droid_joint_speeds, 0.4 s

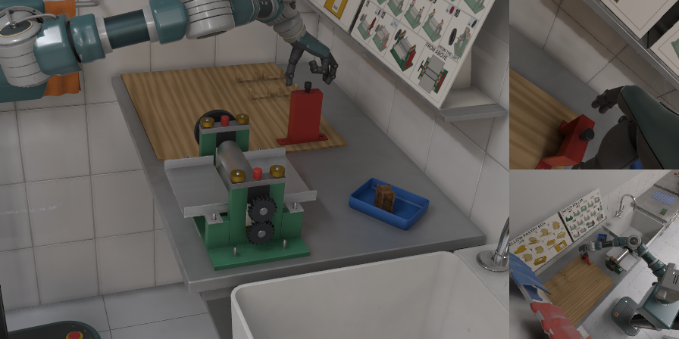R joints 105 12 -119 63 83 -52 61, 733 -2 1029, 0 1 -100, 100 -2 0, 86, tips 15 -4 124, 23 97 126, 6 97 126, -10 41 66, -22 40 59. Torso joints 720. Base. Camera -18 -1477 1739, 33 79 -51, 93 -36 6

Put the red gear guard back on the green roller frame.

[-0.07, -0.02, -0.03, -0.02, -0.09, 0.04, 0.10, 0.10, 0.000, 0.000, 0.000, 0.000, 0.000, 0.000, 0.000, 0.000, 0.000, 0.000, 0.000, 0.000, 0.000, 0.000, 0.000, 0.000, 0.000, 0.000, 0.000]
